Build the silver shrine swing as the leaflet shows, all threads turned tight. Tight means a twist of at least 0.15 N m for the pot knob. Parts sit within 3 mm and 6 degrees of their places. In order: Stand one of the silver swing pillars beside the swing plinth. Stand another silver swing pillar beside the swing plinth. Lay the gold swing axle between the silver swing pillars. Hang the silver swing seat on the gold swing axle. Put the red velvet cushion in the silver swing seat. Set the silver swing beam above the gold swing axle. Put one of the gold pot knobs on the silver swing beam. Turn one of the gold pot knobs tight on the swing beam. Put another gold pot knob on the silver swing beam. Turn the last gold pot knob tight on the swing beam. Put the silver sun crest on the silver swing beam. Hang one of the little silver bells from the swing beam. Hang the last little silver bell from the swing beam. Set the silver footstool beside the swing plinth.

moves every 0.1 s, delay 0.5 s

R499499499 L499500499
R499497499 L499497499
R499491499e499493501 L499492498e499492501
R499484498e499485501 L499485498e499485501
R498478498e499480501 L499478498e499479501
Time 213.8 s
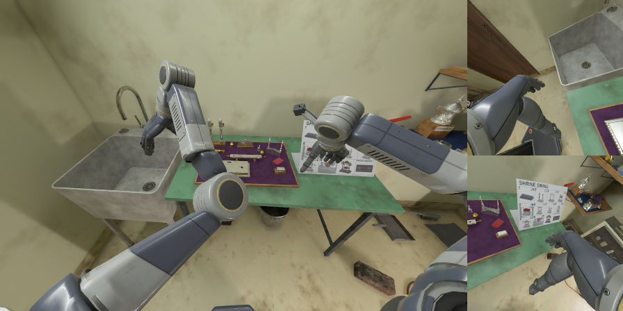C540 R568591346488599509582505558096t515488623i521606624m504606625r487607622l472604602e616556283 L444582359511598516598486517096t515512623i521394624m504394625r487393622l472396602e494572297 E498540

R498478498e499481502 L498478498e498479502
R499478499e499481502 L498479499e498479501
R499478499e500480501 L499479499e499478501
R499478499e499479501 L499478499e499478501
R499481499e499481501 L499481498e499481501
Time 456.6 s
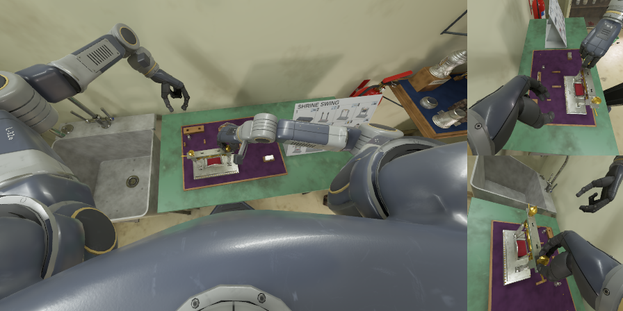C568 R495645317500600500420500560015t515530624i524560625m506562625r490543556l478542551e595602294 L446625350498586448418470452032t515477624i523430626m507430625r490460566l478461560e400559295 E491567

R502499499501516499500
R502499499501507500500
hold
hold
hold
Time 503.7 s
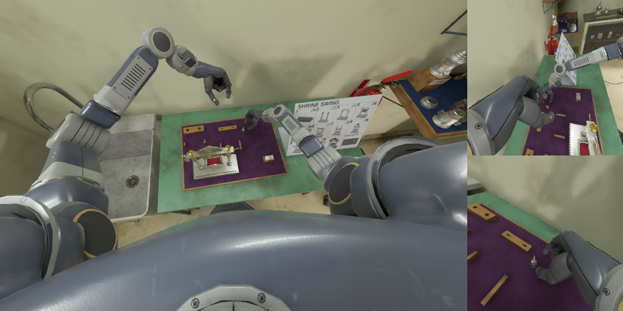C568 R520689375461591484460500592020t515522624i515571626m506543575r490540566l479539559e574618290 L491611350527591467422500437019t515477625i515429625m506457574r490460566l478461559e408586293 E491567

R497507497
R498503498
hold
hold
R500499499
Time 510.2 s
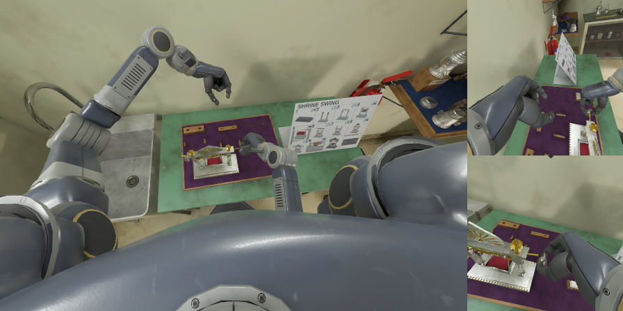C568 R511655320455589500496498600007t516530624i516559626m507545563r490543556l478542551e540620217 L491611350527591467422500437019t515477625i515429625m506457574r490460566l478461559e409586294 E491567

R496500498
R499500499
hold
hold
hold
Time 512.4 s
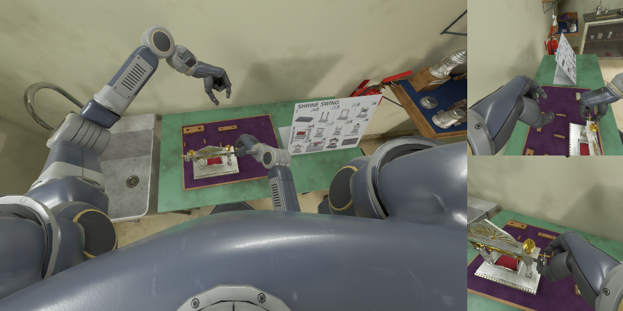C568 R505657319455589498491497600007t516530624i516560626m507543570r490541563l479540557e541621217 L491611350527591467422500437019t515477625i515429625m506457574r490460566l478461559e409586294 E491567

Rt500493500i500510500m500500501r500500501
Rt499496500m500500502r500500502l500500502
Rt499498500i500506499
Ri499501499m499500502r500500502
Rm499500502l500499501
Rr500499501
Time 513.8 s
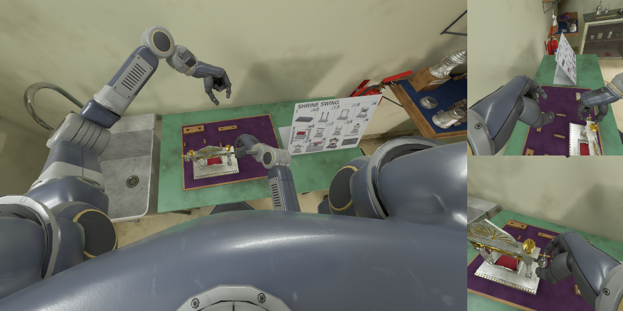C568 R505657319455589498491497600019t515523625i515570625m506543574r491540565l479539559e541621217 L491611350527591467422500437019t515477625i515429625m506457574r490460566l478461559e409586294 E491567

Rt499505500i500495500
Rt500505500i500495500
Rt501504499i501496499
R501498499m500500498r499500498l500501498
R501497499500501500500m500500497
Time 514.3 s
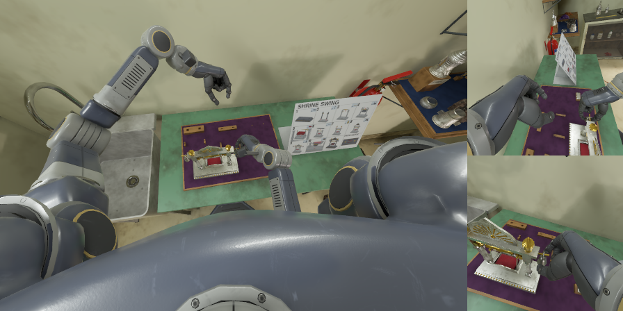C568 R505657319455589498491497600008t515531625i515564626m506543574r491540565l479539559e541620217 L491611350527591467422500437019t515477625i515429625m506457574r490460566l478461559e409586294 E491567

R500498499500502500500r500500497
R500499498500502500500i500497499m500500497r500501498l501500498
R500499498501502500500
R500499499501502500500
R500499499500502500500
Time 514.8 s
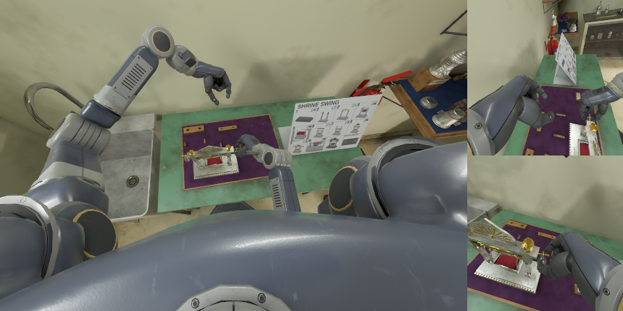C568 R506657319455589498491498600006t515532625i516563626m506544572r490540564l478539558e541620217 L491611350527591467422500437019t515477625i515429625m506457574r490460566l478461559e409586294 E491567

R501499499500503500500
R501500499500503500500
R500500499500502500500
R500499498500502500500
R500499498500502500500
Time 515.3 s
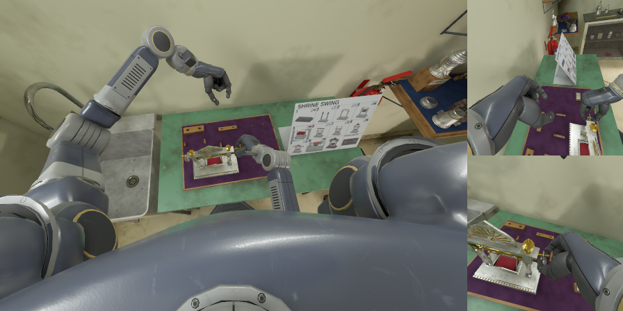C568 R505657319455589500495497600006t515532625i516563625m506544570r490541562l479539556e540619215 L491611350527591467422500437019t515477625i515429625m506457574r490460566l478461559e409586294 E491567

R500500499500502500500
R500500499500502500500
R501499499500503500500
R501499499e502500499
R500500498500502500500e506501499
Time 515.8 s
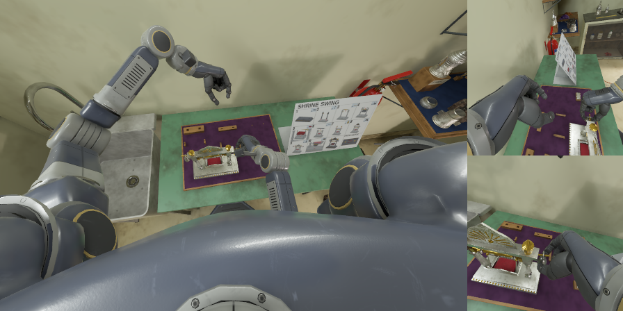C568 R505656319455589502500497600006t515532625i516563625m506544570r490541562l479539556e538618214 L491611350527591467422500437019t515477625i515429625m506457574r490460566l478461559e409586294 E491567

R500500498500502500500e505501499
R500499499500502500500e501500499
R501499499501503500500e498499499
Re497498498
R500500498500502500500
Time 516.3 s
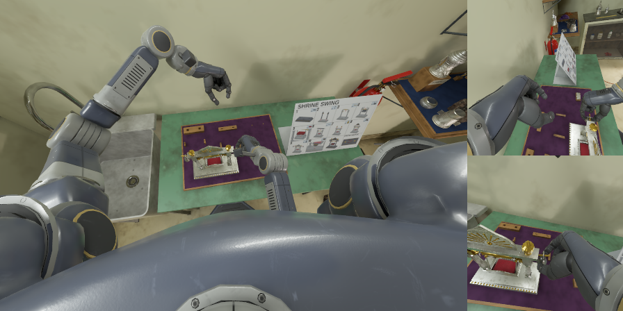C568 R505656319455589504504497600006t515532625i516563625m506544570r490541562l479539556e539618213 L491611350527591467422500437019t515477625i515429625m506457574r490460566l478461559e409586294 E491567

R500500499500502500500
hold
R501499499500501500500
hold
hold
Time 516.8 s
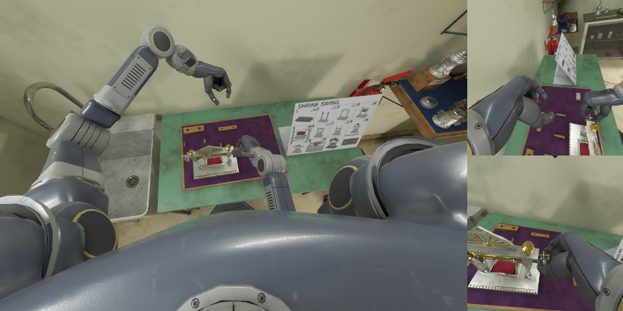C568 R505656318455589507508497600006t515532625i516563625m506544570r490541562l479539556e538616211 L491611350527591467422500437019t515477625i515429625m506457574r490460566l478461559e409586294 E491567

hold
R500500499500501500500t500503499e503502501
R501501499e505502501
R501502499500501500500i500498499e503501501
R501502499t500503499m500500501l500500501
hold
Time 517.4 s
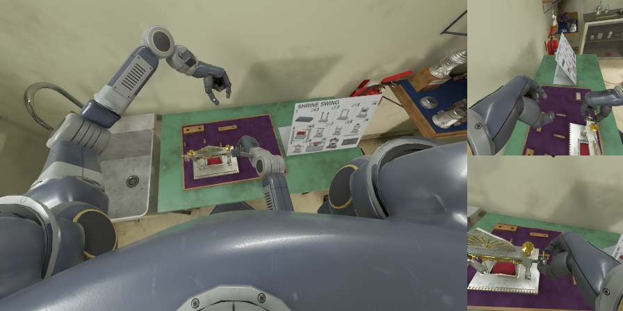C568 R505656319455589507510497599006t515532625i516563625m506544570r490541562l479539556e537616211 L491611350527591467422500437019t515477625i515429625m506457574r490460566l478461559e409586294 E491567

Rr500500501
R501500499i500498500
Rt500502500
Ri500498500
Rt500501500i500499500
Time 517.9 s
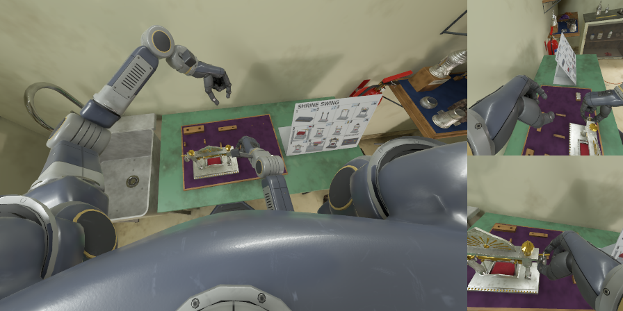C568 R505657319455589508512497599006t515532624i515563625m506544570r490541562l479539556e539616211 L491611350527591467422500437019t515477625i515429625m506457574r490460566l478461559e409586294 E491567

Rt500499500i500501500
Rt500498500i500502500
Rt500496500i500503500
Rt500495500i500505500
Rt500493500m500500502r500500501l500500501
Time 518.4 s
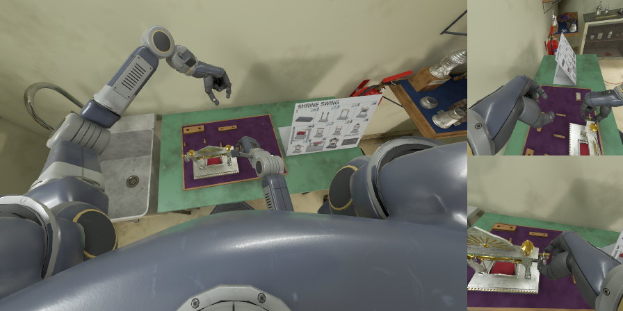C568 R505657319456589508512497599007t515532625i515563626m506544570r490541563l479539557e539616211 L491611350527591467422500437019t515477625i515429625m506457574r490460566l478461559e409586294 E491567

Rr500500502l500500502
Ri499502500m500500502
Rm500500502r500500502
hold
Rr500499501l500500501
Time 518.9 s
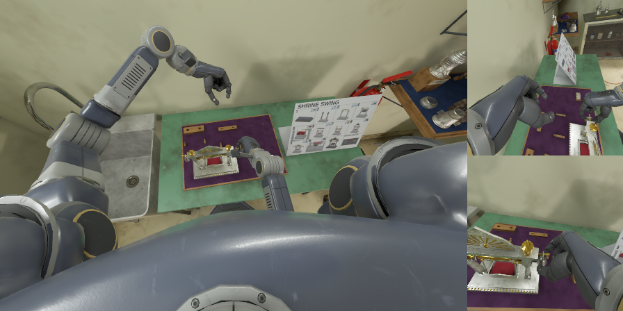C568 R505657319456589508512497599015t515526625i516568626m506544571r490541563l479539557e539616211 L491611350527591467422500437019t515477625i515429625m506457574r490460566l478461559e409586294 E491567

Rm500500501
hold
hold
Rl501500500
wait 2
R503494498
R506488498
R509483497
R510480497
R509483497
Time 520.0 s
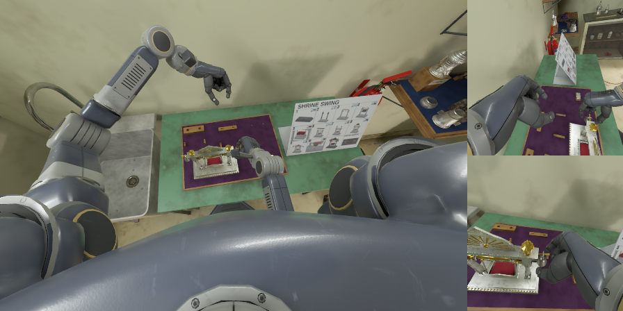C568 R505657319456589508512497599019t515523625i515570626m506543574r490540566l479539560e539616211 L491611350527591467422500437019t515477625i515429625m506457574r490460566l478461559e409586294 E491567

R506488498
R503494498
R501498499
hold
hold
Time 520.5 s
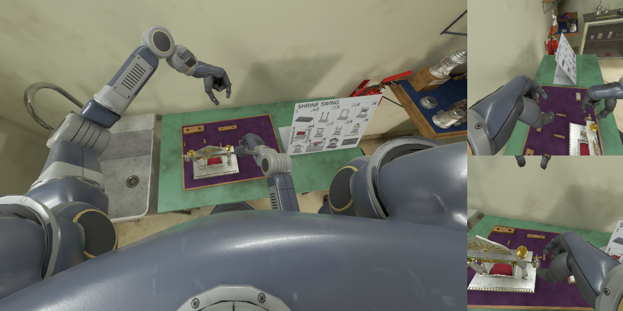C568 R510649318455589508512497599019t515523625i515570626m506543574r490540566l479539560e539616210 L491611350527591467422500437019t515477625i515429625m506457574r490460566l478461559e409586294 E491567

B500499500
B502491500
B507478500
B511464501
R508501503500500501500 B514454501
B515450500
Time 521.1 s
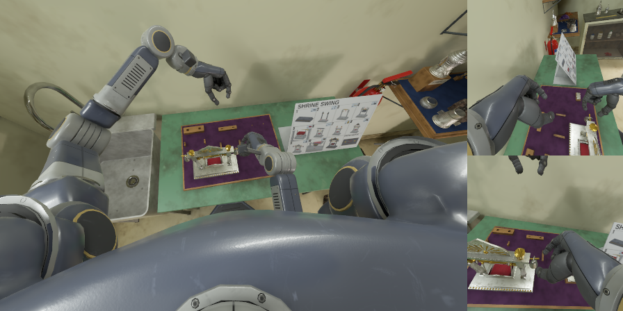C568 R510647318456589508512497599019t515523625i515570626m506543574r490540566l479539560e539616211 L491611350527591467422500437019t515477625i515429625m506457574r490460566l478461559e409586294 E491567

B514453500
B511462500
B507476500
R492498494
hold
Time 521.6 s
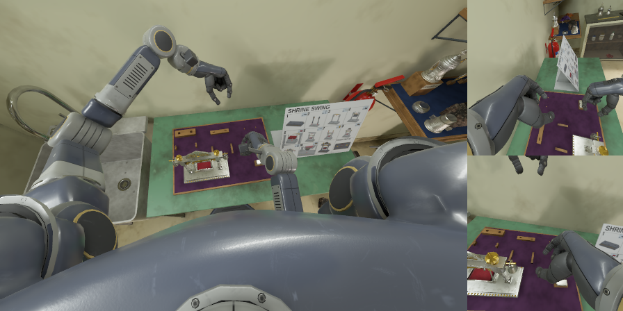C568 R511647318455589508512497599019t515523625i515570626m506543574r490540566l479539560e540616211 L492612350526591467422500437019t515477625i515429625m506457574r490460566l478461559e410586295 E491567

hold
hold
hold
hold
hold
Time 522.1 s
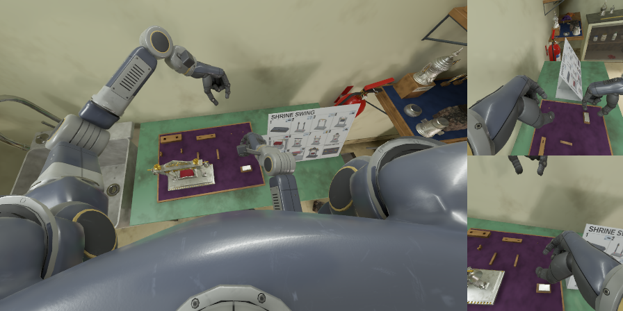C568 R509647317455589508512497599019t515523625i515570626m506543574r490540566l479539560e538616209 L489611349526591467422500437019t515477625i515429625m506457574r490460566l478461559e407586293 E491567

hold
hold
hold
E503500
E521501
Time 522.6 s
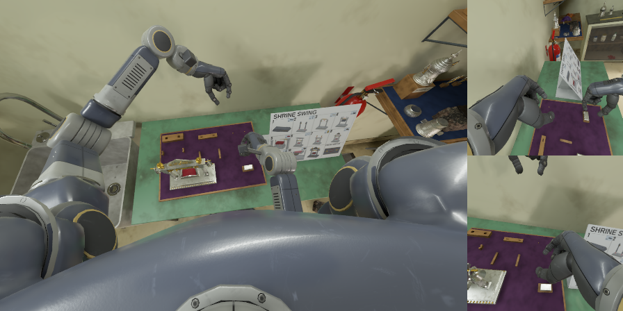C568 R510648317455589508512497599019t515523625i515570626m506543574r490540566l479539560e538616210 L491611350526591467422500437019t515477625i515429625m506457574r490460566l478461559e408586294 E491567

E549502
E573503
E580504
E563503
hold
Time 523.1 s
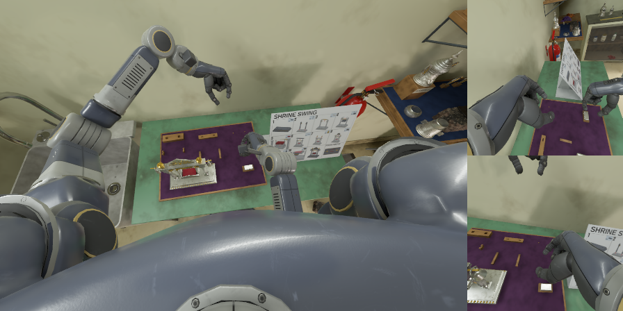C568 R512647317456589509514497599019t515523625i515570626m506543574r490540566l479539560e539616210 L493611350526591466421500439019t515477625i515429625m506457574r490460566l478461559e410586296 E492567

hold
hold
hold
hold
hold
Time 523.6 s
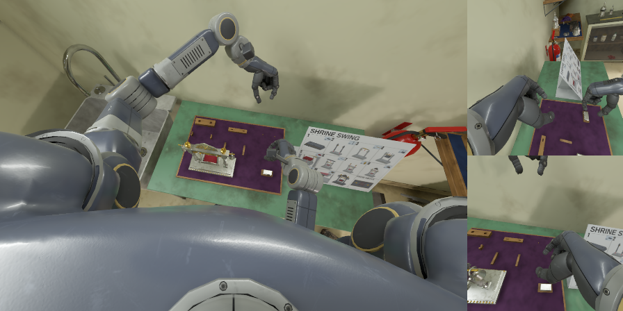C569 R540647309461589524547497588019t515523625i515570626m506543574r490540566l479539560e528616199 L533611346513591460405500469019t515477625i515429625m506457574r490460566l478461559e437586324 E512568

hold
R504495503499499501500 L501505494502501500500t500508500i500492500
R510489509498497502500 L502511489505502500500t500512500i500488500
R517483515497495503500 L504519484508504500500i500489500
R523477518496493504500 L506526479511505501500
R529470519497492504500 L507532475514506501500
R532465516499492504500 L507536471515507501500e494515490
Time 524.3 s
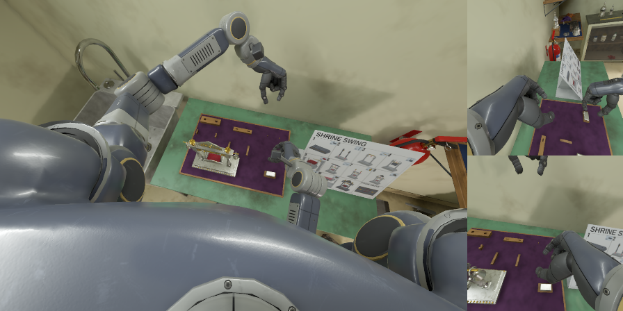C569 R541647308461589524548498588019t515523625i515570626m506543574r490540566l479539560e529617200 L535611346512591460404500471020t515477625i515429625m506457574r490460566l478461559e438586325 E513568

R532464510502492503500 L506538469515507501500e495515490
R529466506504492502500 L506538468516507501500e498516489
R523472503504493502500 L506538468516507500500e500518487
R516479501503494502500 L506538469516507500500
R509485501503496501500 L505539470515507501500
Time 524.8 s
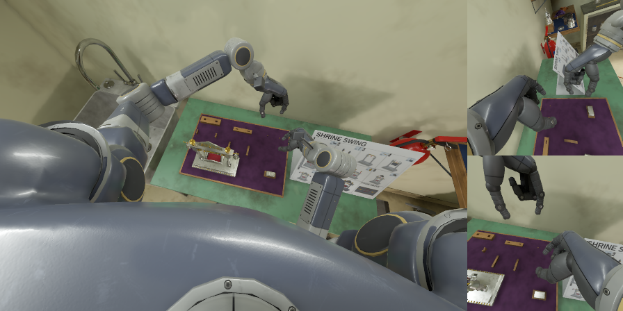C569 R553634318454587514538505593019t515523625i515570626m506543574r490540566l479539560e549630225 L538626336508597478402504480037t515489625i515417625m506456574r490460566l478461559e436594320 E513568

R505490502502498501500 L505539470516507501500
R502494502500498501500 L506539470516508501500
R500497501 L506539470516508501500
R500498500 L505539470516507501500
L505538470516507500500
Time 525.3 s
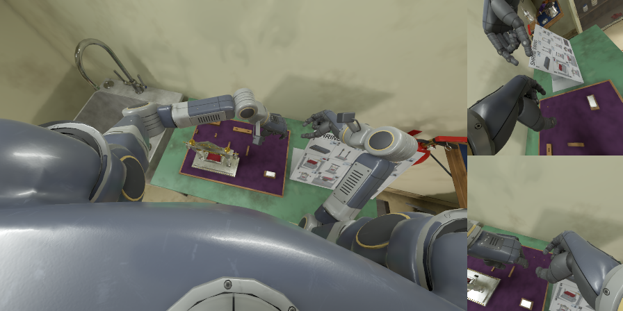C569 R565619321449585513525500597019t515523625i515570626m506543574r490540566l479539560e565630238 L541648320505600506400506495037t515489625i515417625m506456574r490460566l478461559e435604312 E513568

L505536473515507500500
L504533476514506501500e507517473
L503526480511505501500e506512478
L502519485508503500500e504509483
L501513490505502500500e503506488
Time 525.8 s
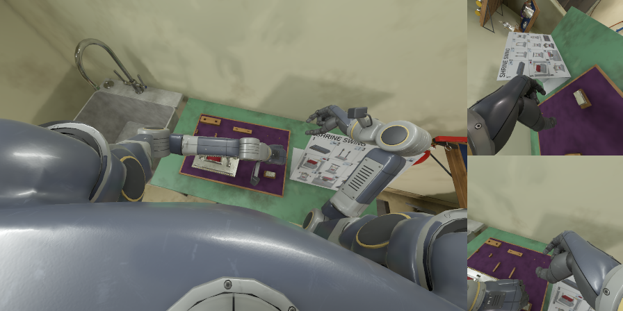C569 R567617322447584512522500597019t515523625i515570626m506543574r490540566l479539560e567630240 L545669305506594535401502511037t515489625i515417625m506456574r490460566l478461559e439618298 E513568

L500508493503502500500
L500505496502501500500
L500503498502500500500
hold
hold
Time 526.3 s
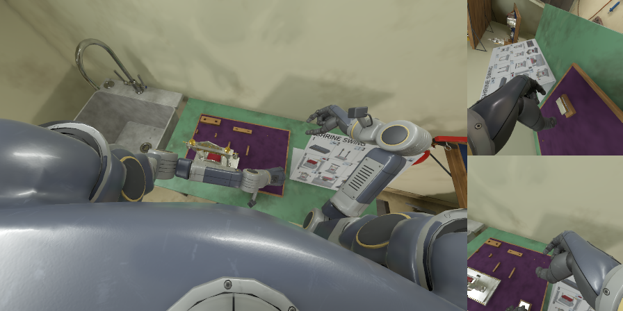C569 R567617322447584512523500597019t515523625i515570626m506543574r490540566l479539560e567630241 L547684295509585553402498520037t515489625i515417625m506456574r490460566l478461559e442624287 E513568

hold
hold
hold
R498499499
hold
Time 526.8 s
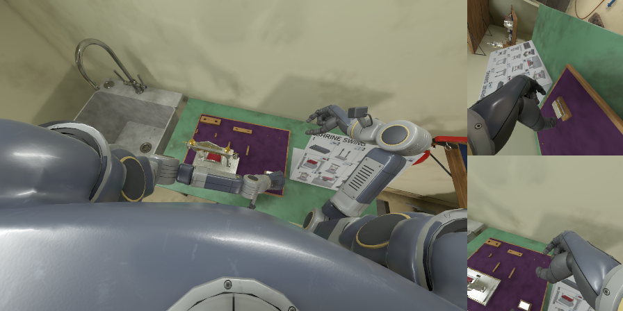C569 R567617322447584512523500597019t515523625i515570626m506543574r490540566l479539560e567630241 L548686293510583555402497521037t515489625i515417625m506456574r490460566l478461559e443625285 E513568

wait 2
L500504503
L501509506
L501513507499500499500
L501514508
L501513508
L501512507
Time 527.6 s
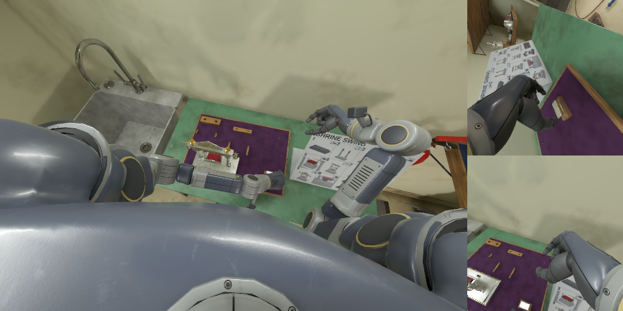C569 R566617322447584512523500597019t515523625i515570626m506543574r490540566l479539560e567630241 L548687294510583555402497521037t515489625i515417625m506456574r490460566l478461559e443625285 E513568

L500509505
L500506503
L500503502
L499502501
L499501500
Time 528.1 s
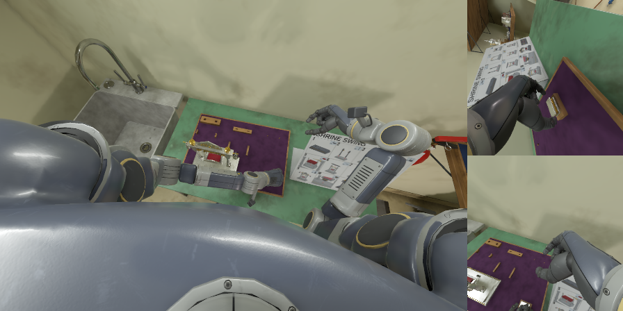C569 R566617322447584512523500597019t515523625i515570626m506543574r490540566l479539560e567630241 L549694299510583554402498521037t515489625i515417625m506456574r490460566l478461559e445626284 E513568

hold
hold
Lt500494500i500504500
Li500505500
Lt500494500i500505500
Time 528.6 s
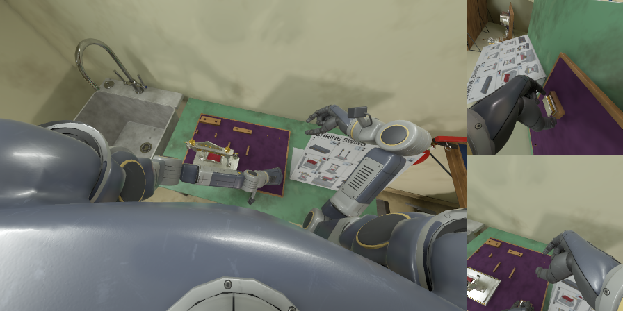C569 R566617322447584512523500597019t515523625i515570626m506543574r490540566l479539560e567630241 L549697300510583554402498521037t515489625i515417625m506456574r490460566l478461559e446626284 E513568

Lt500496500i500505500
Lt500496500i500505500
Lt500501500i500505500
Li500505500
Li500505500
Lt500497499i500503499
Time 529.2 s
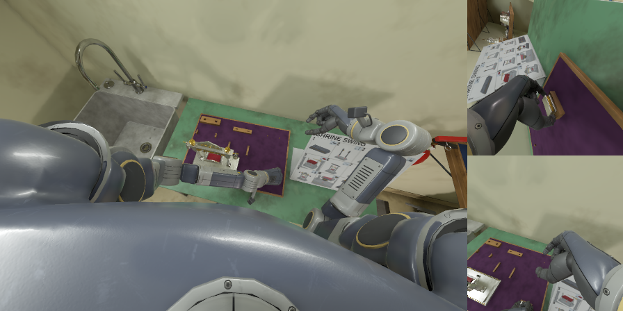C569 R566617322447584512523500597019t515523625i515570626m506543574r490540566l479539560e567630241 L549697300510583554402498521029t515483625i515422625m506456574r490460566l478461559e446626284 E513568

Lt501490499i501507499m500500498r500499499l501500499
Lt501484497i501511497m500500497r500500497l501500497
Lt501484497i501513497
Li502514497m500500497r500500497
Lt501486498m500500497r500500497l501500498
L500498499i502514497m500500497l501500498
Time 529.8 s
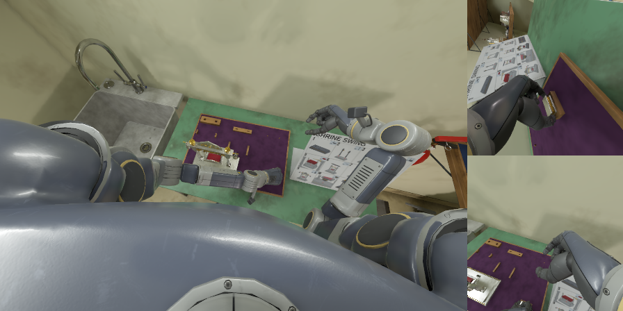C569 R566617322447584512523500597019t515523625i515570626m506543574r490540566l479539560e567630241 L549697300510583554402498521027t515484624i515428625m506456574r490460566l478461559e446626284 E513568

L499492499m500500497r500500497l500500498
L499484500m500500497r500500497l500500498
L496476505499497500500
L493469511498494500500m500500497r500499497l500499498
L488464519496491501500
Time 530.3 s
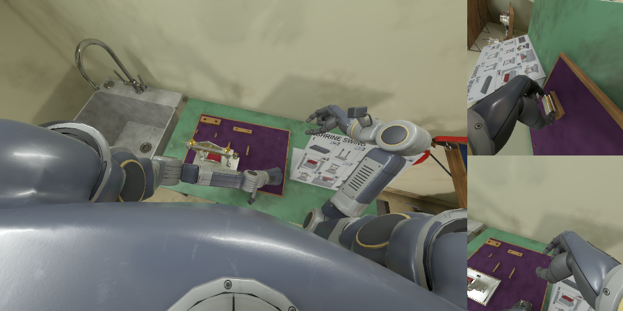C569 R566617322447584512523500597019t515523625i515570626m506543574r490540566l479539560e567630241 L549697300510583554402498521023t515481624i516428625m506456569r490460562l479461556e446626284 E513568

L484461526495488502500
L482460529495485502500m500499498r499499499l500499499
L480459530494484502500e493492513
L479459530494483502500e495491513
L479460529495483503500r500498499l500499499
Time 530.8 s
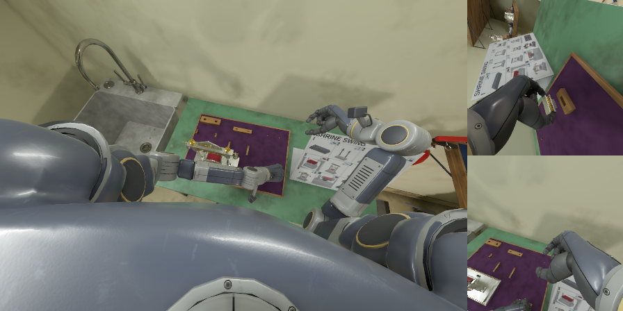C569 R566617322447584512523500597019t515523625i515570626m506543574r490540566l479539560e567630241 L547684304507585553401499515023t515481624i516429625m506456565r490460558l479460553e441623290 E513568

R499500499 L479461528495483504500
L479463526495483504500
L479465525496482504500
L478467524496482505500
L478469523496483505500
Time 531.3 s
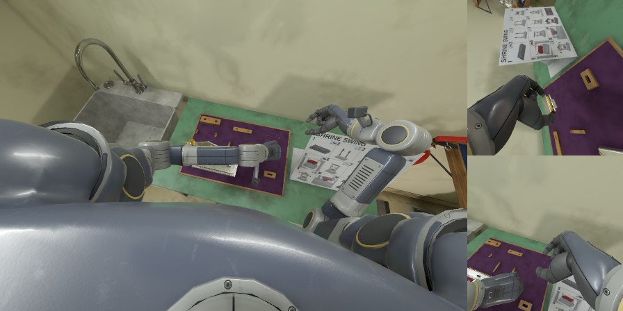C569 R566617322447584512522500597019t515523625i515570626m506543574r490540566l479539560e567630240 L536662320490590543401495486024t515481624i516429625m506455563r490459557l478459552e438618296 E513568

L478471521497483505500e508485521
L478474519497482506500e508484520
L478477517497482506500e509485517
L479480516498483506500
L479482514499483506500
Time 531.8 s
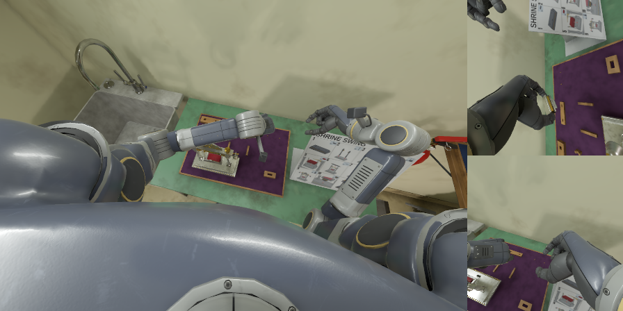C569 R566617322447584512523500597019t515523625i515570626m506543574r490540566l479539560e567630240 L523643334471592527412485455024t515481624i516429625m506455563r490457556l478458551e441614304 E513568

L479484512499483506500
L480487511499483507500
L480490510500483507500
L481492508500483506500e503488510
L482496506500483506500e493473519
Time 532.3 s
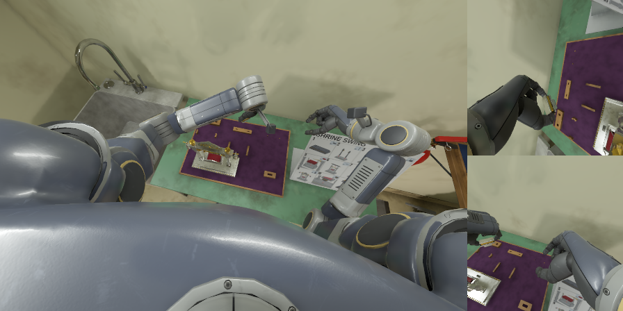C569 R566617322447584512523500597019t515523625i515570626m506543574r490540566l479539560e567630240 L511630343455589510433474430024t515481624i516429625m506455563r490457556l478458551e445606313 E513568

L482498505501483506500e487457526
L482500504502482506500e489456523
L482503502502482506500e494463517
L484506500502482506500e498470512
L485507499502482505500e501475509
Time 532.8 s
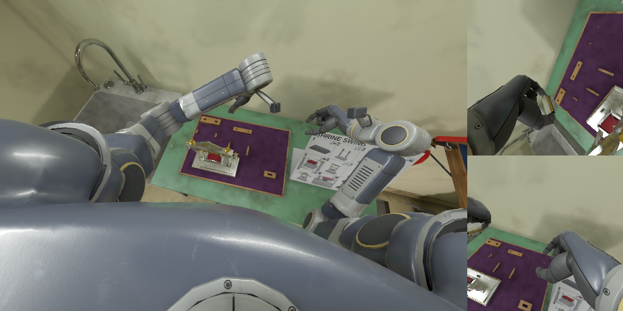C569 R566617322447584512523500597019t515523625i515570626m506543574r490540566l479539560e567630240 L500624348445583492463467413024t515481624i516429625m506455563r490457556l478458551e446598320 E513568

L487510497502483505500e504479507
L487513496502483505500e505485505
L488514496503483505500e506491503
L489516495504483505500e507495502
L490519493504483504500e507499501
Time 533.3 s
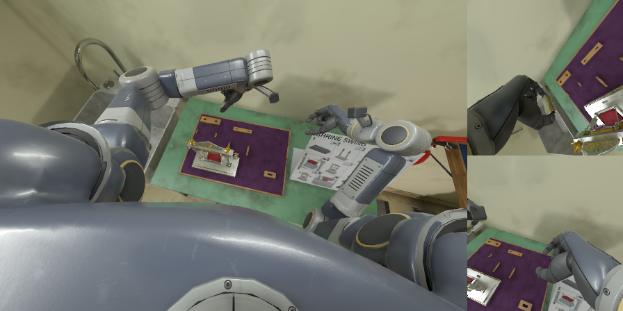C569 R566617322447584512523500597019t515523625i515570626m506543574r490540566l479539560e567630240 L490626349441577474499467405024t515481624i516429625m506455563r490457556l478458551e442578328 E513568

L490520493504483504500e507502500
L491522492504482504500e507506499
L493524491504482503500e508506499
L493525490504483503500e510503500
L494526489504483503500e511502500
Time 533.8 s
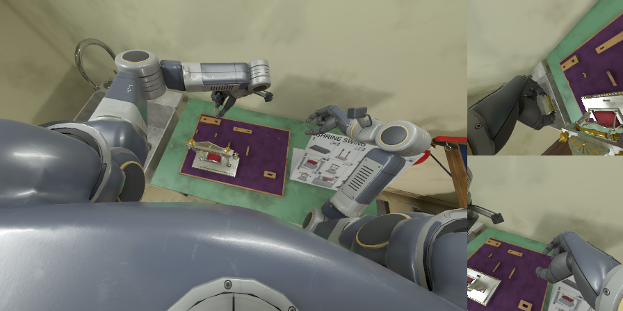C569 R566617322448584512523500597019t515523625i515570626m506543574r490540566l479539560e567630240 L484634347445573460533474409024t515481624i516429625m506455563r490457556l478458551e445574330 E513568

L495528488505483503500e513502500
L495529488505483503500e513503499
L496530488505483502500e513507498
L497532488506482502500
L498533487506482502500
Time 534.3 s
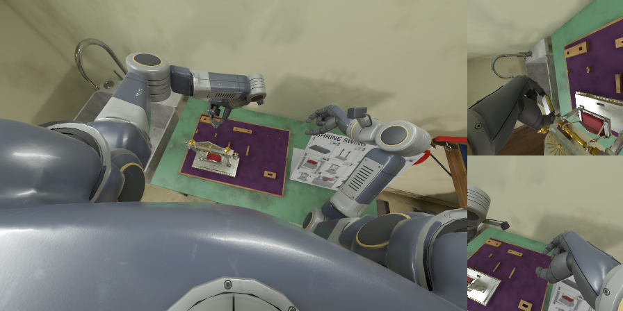C569 R566617322447584512523500597019t515523625i515570626m506543574r490540566l479539560e567630240 L480647342456573448563484424024t515481624i516429625m506455563r490457556l478458551e450576330 E513568

L499534486505483501500
L500534486505484500500
L500532487506485501500e506519490
L499527489505487501500e507515492
L500522490503491500500
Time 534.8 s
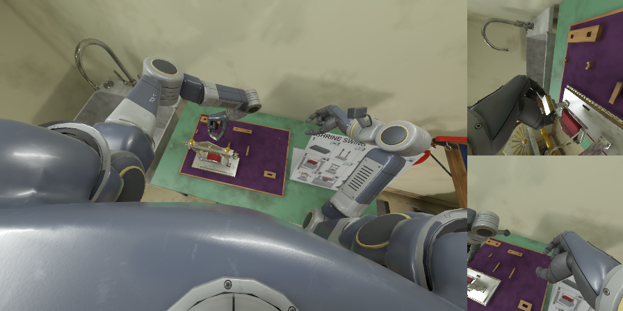C569 R566617322447584512523500597019t515523625i515570626m506543574r490540566l479539560e567630240 L478665336471576443586495449024t515481624i516429625m506455563r490457556l478458551e455583327 E513568

L499516492502495499500
L499510494
L499506496
L499504497
hold
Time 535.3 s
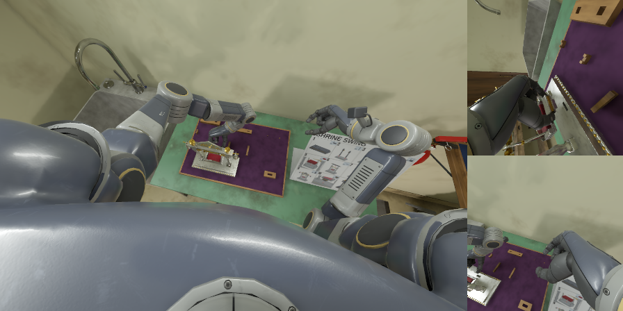C569 R566617322447584512523500597019t515523625i515570626m506543574r490540566l479539560e567630240 L479682329485581444597500474024t515481624i516429625m506455563r490457556l478458551e458594322 E513568

hold
hold
L500500498502499500500
L500501497503499500500
L499501497503499500500
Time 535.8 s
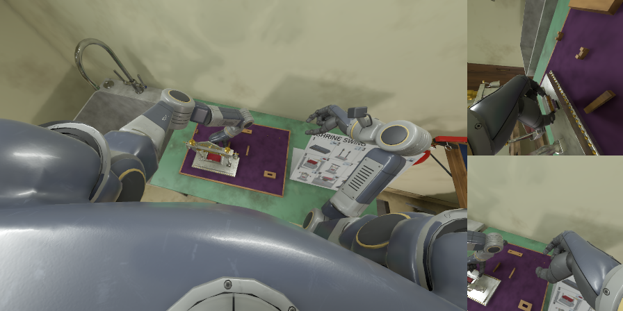C569 R566617322447584512523500597019t515523625i515570626m506543574r490540566l479539560e567630240 L479687327487582444597499477024t515481624i516429625m506455563r490457556l478458551e459596321 E513568

L499501497
L499502497502499500500
L500502498
L500501499
hold
hold
